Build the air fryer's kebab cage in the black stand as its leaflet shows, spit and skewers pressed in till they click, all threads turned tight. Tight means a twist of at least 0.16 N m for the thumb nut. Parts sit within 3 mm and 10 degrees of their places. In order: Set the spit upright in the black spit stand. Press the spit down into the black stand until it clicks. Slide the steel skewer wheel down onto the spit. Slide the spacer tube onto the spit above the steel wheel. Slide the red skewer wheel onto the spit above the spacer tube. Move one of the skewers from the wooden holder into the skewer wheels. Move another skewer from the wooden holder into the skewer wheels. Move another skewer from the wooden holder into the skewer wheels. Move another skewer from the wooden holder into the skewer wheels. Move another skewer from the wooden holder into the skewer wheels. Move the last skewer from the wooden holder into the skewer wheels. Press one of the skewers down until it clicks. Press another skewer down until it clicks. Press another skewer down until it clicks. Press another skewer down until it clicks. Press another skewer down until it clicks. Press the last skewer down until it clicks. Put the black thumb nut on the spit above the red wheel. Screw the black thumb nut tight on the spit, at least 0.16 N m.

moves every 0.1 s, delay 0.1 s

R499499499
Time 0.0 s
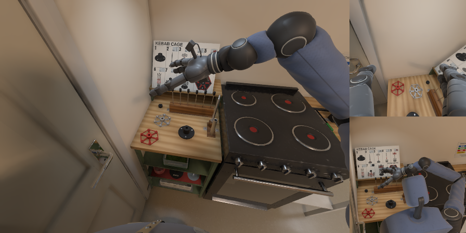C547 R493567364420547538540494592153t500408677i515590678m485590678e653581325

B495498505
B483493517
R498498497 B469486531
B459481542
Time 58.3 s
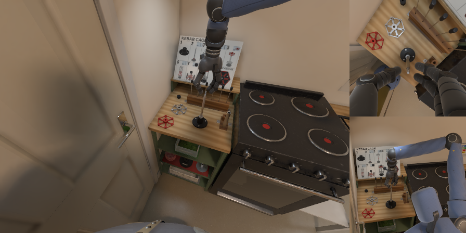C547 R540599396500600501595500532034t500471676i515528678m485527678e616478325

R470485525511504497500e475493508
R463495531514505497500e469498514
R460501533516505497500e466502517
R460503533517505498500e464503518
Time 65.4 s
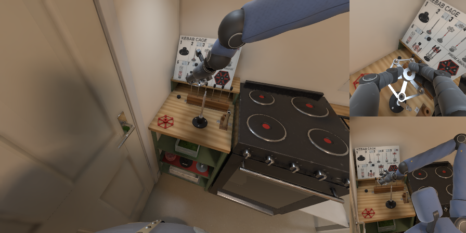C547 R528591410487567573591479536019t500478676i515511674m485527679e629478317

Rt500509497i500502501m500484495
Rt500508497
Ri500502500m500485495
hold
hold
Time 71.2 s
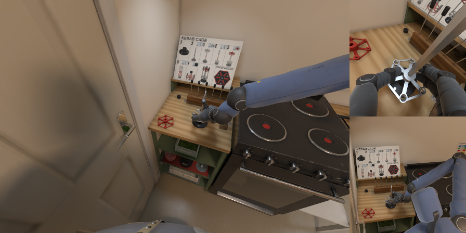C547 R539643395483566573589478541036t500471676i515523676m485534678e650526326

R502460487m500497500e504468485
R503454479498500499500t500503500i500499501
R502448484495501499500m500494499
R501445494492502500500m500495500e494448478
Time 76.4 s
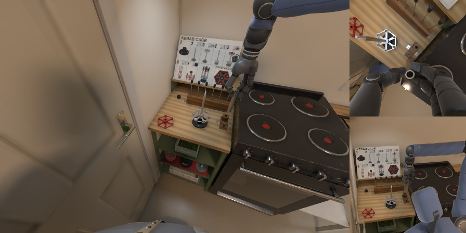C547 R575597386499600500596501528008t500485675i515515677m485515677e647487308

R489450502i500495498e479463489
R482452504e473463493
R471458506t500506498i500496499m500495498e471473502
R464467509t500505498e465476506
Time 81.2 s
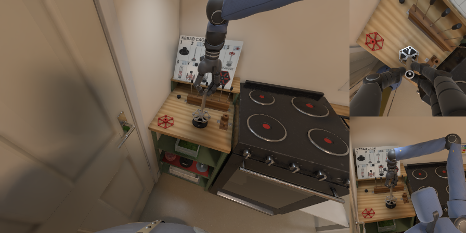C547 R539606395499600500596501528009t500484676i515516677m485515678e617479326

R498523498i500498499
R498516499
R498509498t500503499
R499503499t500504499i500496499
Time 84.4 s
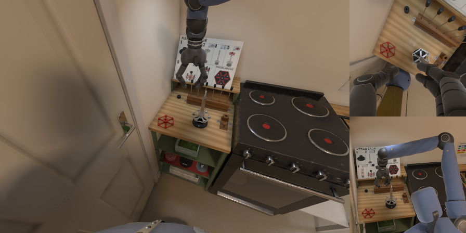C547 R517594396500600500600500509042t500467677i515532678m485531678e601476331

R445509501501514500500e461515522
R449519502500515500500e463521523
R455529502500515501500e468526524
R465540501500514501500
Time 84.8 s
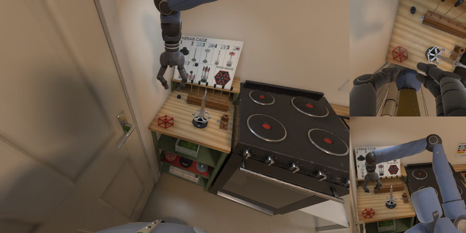C547 R495598397500600500599500488042t500467677i515532678m485531678e584481340

R477547499501512500500
R486552498501511500500
R493553499501510501500
R498554499500509501500
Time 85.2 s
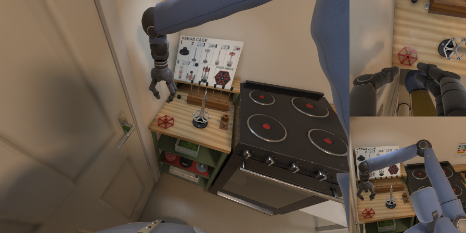C547 R484618397500600500595500469042t500467677i515532678m485531678e575495349

R500553499500509500500
R499548498501508500500e495534513
R498537499501506500500
R499523499501504500500
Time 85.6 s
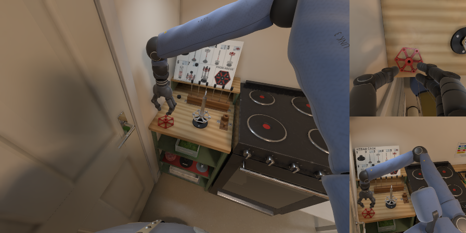C547 R483640397500600499590500457042t500467677i515532678m485531678e574511355

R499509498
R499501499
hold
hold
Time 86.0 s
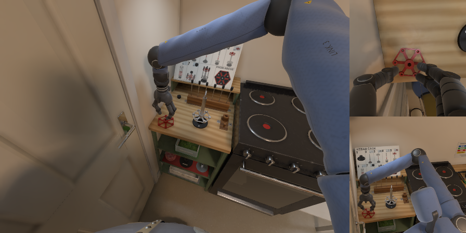C547 R484647397500600500589500454042t500467677i515532678m485531678e574515357

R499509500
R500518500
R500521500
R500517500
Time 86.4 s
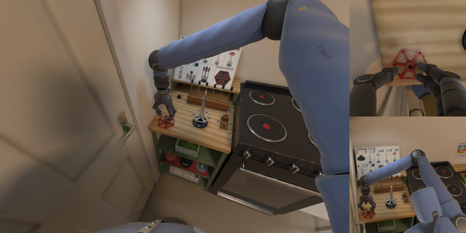C547 R484652397500600500589500454042t500467677i515532678m485531678e574518358

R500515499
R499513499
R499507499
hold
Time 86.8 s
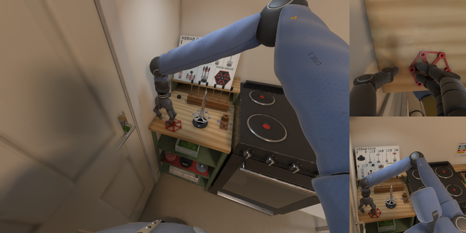C547 R484659397500600500589500454042t500467677i515532678m485531678e573523359

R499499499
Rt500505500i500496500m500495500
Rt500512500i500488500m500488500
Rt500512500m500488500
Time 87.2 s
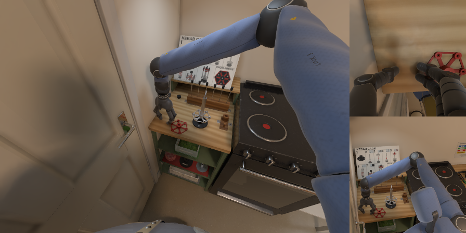C547 R484659397500600500589500454038t500469677i515530678m485529678e573523359

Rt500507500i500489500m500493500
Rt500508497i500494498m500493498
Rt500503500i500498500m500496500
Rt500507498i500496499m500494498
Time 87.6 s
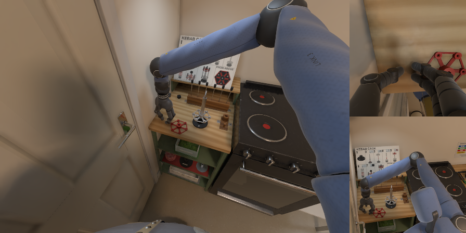C547 R484659397500600500589500454014t500481676i515518677m485518678e573523359

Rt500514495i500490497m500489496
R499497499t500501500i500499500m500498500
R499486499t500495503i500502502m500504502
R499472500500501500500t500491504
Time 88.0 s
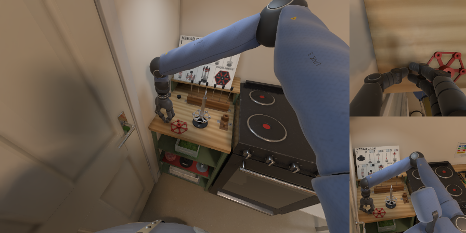C547 R484658397500600500589500454001t500489674i515513676m485511676e573523359

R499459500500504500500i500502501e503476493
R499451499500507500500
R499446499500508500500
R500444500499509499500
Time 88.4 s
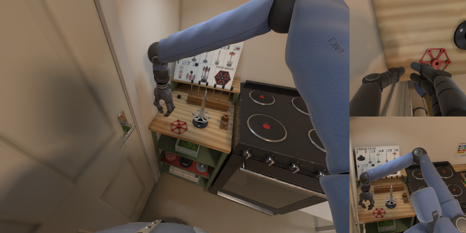C547 R484640397499600501585501448012t500482677i515516678m485516678e575513356

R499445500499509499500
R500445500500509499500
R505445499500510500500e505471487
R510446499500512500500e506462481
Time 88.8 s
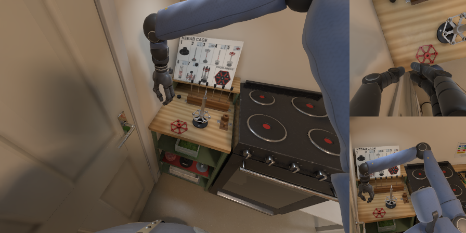C547 R484617397500600501577501437012t500482677i515516678m485517678e578501351

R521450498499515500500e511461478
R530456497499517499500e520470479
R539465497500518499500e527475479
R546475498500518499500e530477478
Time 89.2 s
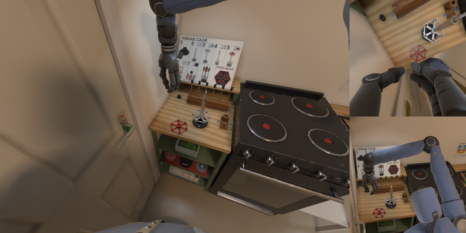C547 R495597397500600500561501421012t500482677i515516678m485517678e585485342

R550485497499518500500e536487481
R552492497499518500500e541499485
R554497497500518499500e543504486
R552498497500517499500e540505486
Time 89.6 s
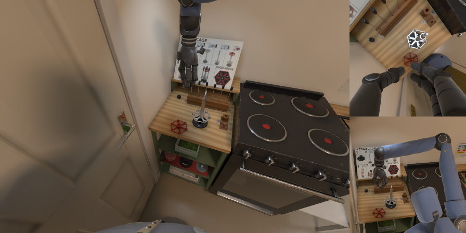C547 R517591396499600500537500407012t500482677i515516678m485517678e601478333

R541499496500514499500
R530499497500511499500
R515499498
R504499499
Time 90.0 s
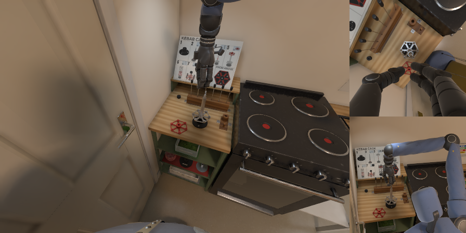C547 R533591395500600501519501402012t500482677i515516678m485517678e615480328

hold
hold
R485500495500501500500t500496500i500504500m500504500
R470503490500502500500t500488500i500513500m500512500
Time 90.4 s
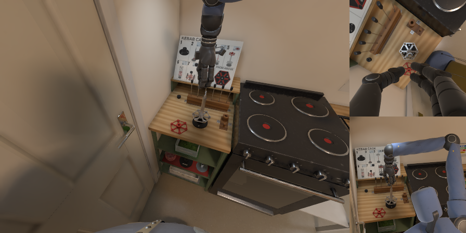C547 R534591395500600500519500402013t500482677i515516678m485517678e616480327

R457509487500502500500t500486500i500515500m500514500e476505516
R452516487500503500500e472508519
R455527487500503500500
R462537488500503500500
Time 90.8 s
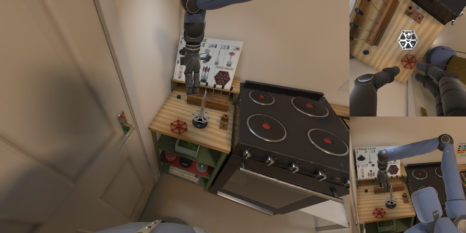C547 R516597390500600500515500401040t500468677i515531678m485530678e606482333

R473545491500503501500
R483550494500502501500e490532521
R491553496500502501500e494533519
R495553497501502500500
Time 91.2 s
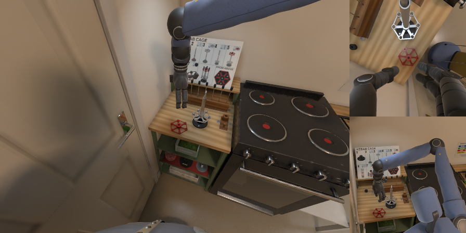C547 R506617387500600499511499401042t500467677i515532678m485531678e599493342

R498554498501502500500
R499553498
R500543499500501501500e499531512
R500532499e499522508
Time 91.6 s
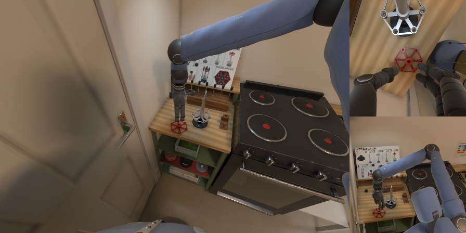C547 R506641387500600500509500400042t500467677i515532678m485531678e597508350

R499516499501501500500
hold
hold
hold
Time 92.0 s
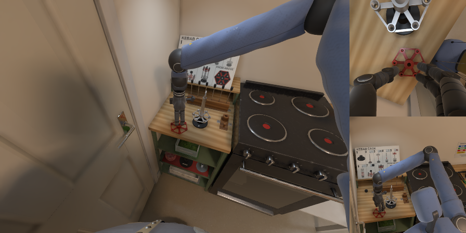C547 R506647387500600500507500400042t500467677i515532678m485531678e596513352

R500509499
R501519500500499500500
R501521500
R500516500
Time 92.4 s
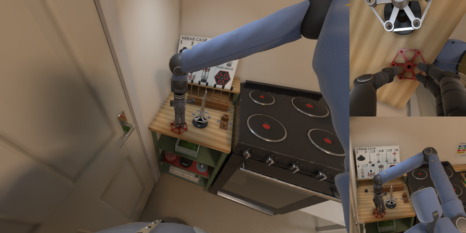C547 R506652387500600500508500400042t500467677i515532678m485531678e596516353

R499514498
R499513498
R499507499
hold
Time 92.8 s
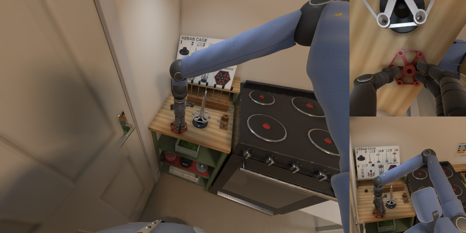C547 R506659387500600500508500400041t500468677i515532678m485531678e596521354

hold
R499500499t500508500i500492500m500491500
Rt500512500i500488500m500488500
Rt500512500i500488500m500488500
Rt500503499i500498499m500498499
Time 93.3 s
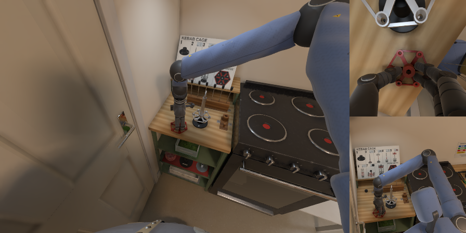C547 R506659387500600500508500400026t500476677i515524678m485524679e596521355

R499499499t500511495i500493497m500491496
Rt500522489i500484493m500483492
Rt500529485i500478491m500477490
Rt500528486i500478491
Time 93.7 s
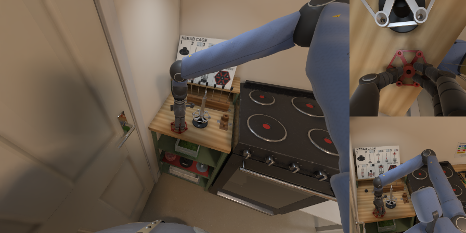C547 R506659387500600500508500400021t500479675i515522677m485521677e595521355

R499491499t500529486i500476491m500477491
R499480499
R499467500500502500500e503479493
R499457500500506500500
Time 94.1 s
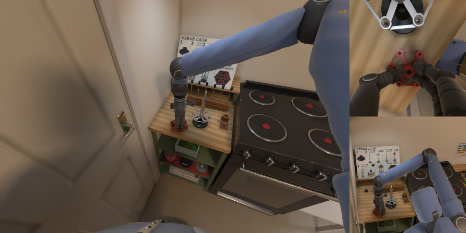C547 R506654387500600500508500400020t500480675i515522677m485521677e596519354

R499450500500509500500
R499448499500511500500
R499447500500511499500e504472488
R498446500499511499500e501471488
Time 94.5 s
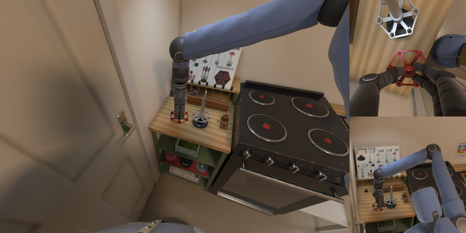C547 R506633387499600501494501400020t500480675i515522677m485521677e599508349

R500447500499511500500e503473487
R503447501500513500500e506475486
R508450503500515499500e503468482
R513452506500516499500e502463478
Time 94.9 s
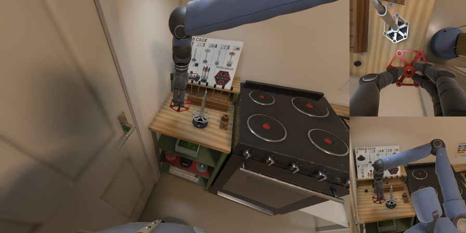C547 R508611387499600501476501403020t500480675i515522677m485521677e601495343

R518458508500517500500e507472480
R523466509499518500500e514486486
R528476511499518500500e513488487
R531483514500518499500e510484485
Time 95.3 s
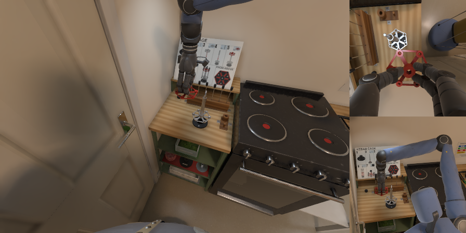C547 R517595391499600500452500412019t500480675i515522677m485521677e605483335

R532488514500518499500e512490487
R534493514500518499500e517500492
R533497513500516499500e517506496
R526498511500512499500e514506497
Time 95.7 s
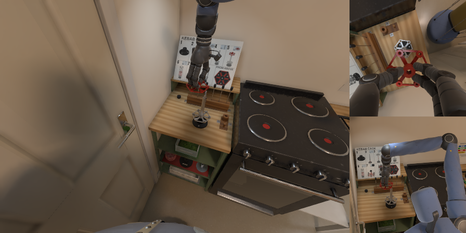C547 R531591398500600500431500428019t500480675i515522677m485521677e611479329

R516499506500508499500e508505499
R506499502e503503500
Re501502501
hold
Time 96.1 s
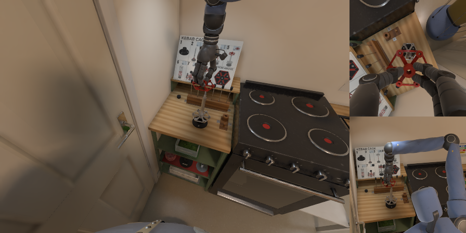C547 R537591400500600500424500435019t500480675i515522677m485521677e615480328

hold
R504501492500501501500
R509505485i500476490
R509508486499501501500
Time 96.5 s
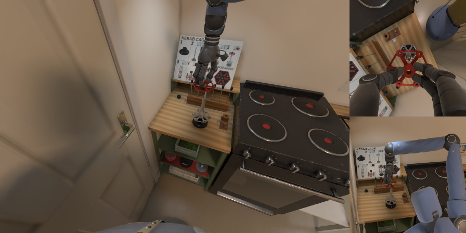C547 R539592399500600500423499436019t500480675i515522677m485521677e617480327

R504510491
R500512496
R499511498
R499506499
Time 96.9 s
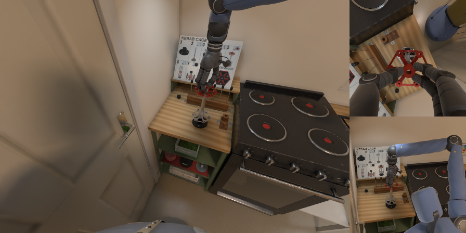C547 R541597396499600499423498436019t500480675i515522677m485521677e621483327

hold
hold
hold
R498506499500499500500
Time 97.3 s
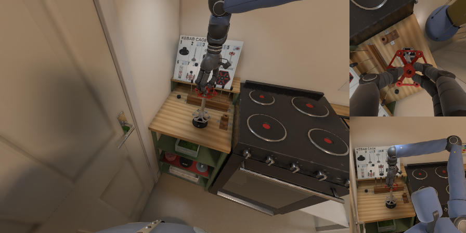C547 R541599396499600499423498436019t500480675i515522677m485521677e621485327

R498513499500498500500e500507505
R499517499500498500500e500509506
R499514500500498500500e501509505
R499508499e502507504
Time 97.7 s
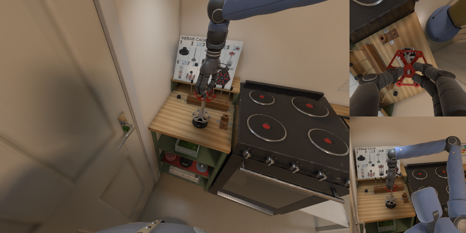C547 R541605396499600498425498434019t500479675i515522677m485520677e621486329

hold
hold
hold
R498502499500501500500
R498506499500502500500
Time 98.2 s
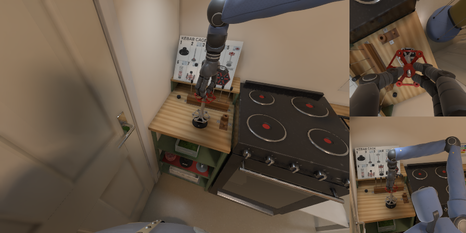C547 R541607396499600498425498434019t500479675i515522677m485520677e621488329

R498505499
hold
hold
Rt500515494i500487495m500489496
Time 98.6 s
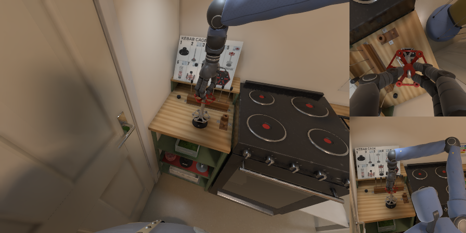C547 R541608396499600498424498435019t500479675i515522677m485520677e621489330

R498499499t500501500i500499500m500499500
Rt500499500i500501500m500501500
Rt500498500i500503500m500503500
Rt500497500i500503500m500504500
R498497499t500493500i500507500m500508500
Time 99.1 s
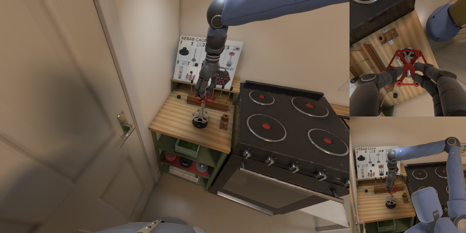C547 R541608396499600498424498435025t500477675i515525677m485523677e622489330

R498484499t500490501i500507500m500508501
R501472500501501501500t500501501i500497500m500498501
R512470507502506503500t500502501i500494501m500497501
R524477514503511505500i500491500m500496500e523500484
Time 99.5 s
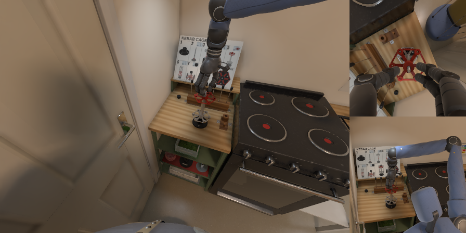C547 R541601396498600499423498436034t500471676i515528678m485527678e623487328

R535487522504515506500t500504500i500496500m500495500
R540496525504517507500t500505500i500496500m500495500
R541500526504517508500t500501500i500499500m500499500
R541499526505517508500t500505499i500494499m500496499
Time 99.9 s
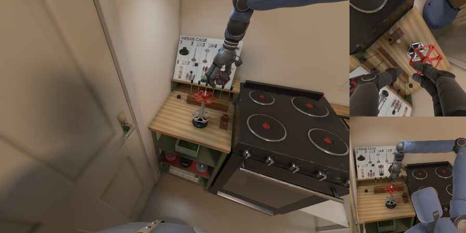C547 R557596406488599506411492455023t500476676i515522678m485522678e635489321

R540498525506517508500t500502500i500499500m500499500e534520482
R540499525505518508500t500505499i500497499m500496499
R541499525505518508500t500500501i500502501m500500501
R540501525505517508500
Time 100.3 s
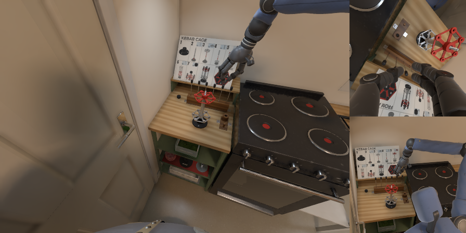C547 R574596418479596516404483478017t500480676i515519677m485520678e649498314

R536510522505517508500
R528519518505517508500t500499500e524528488
R516525510504514507500
R506525503503509505500
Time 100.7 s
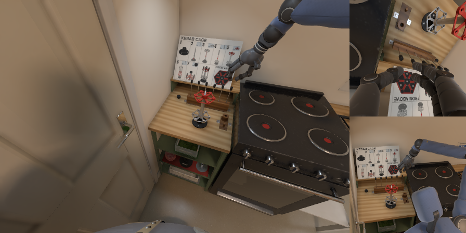C547 R588602428473592528404472501020t500478677i515520678m485521679e660509308

R500516500502505503500
hold
hold
hold
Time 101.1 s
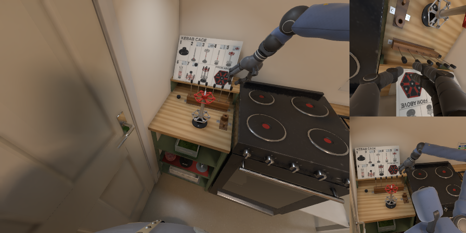C547 R589608429471590531406468507020t500478677i515521678m485521679e664515306

hold
hold
R500509498
R501519497t500504500i500495500m500495500
R501523498t500505500i500494500m500494500
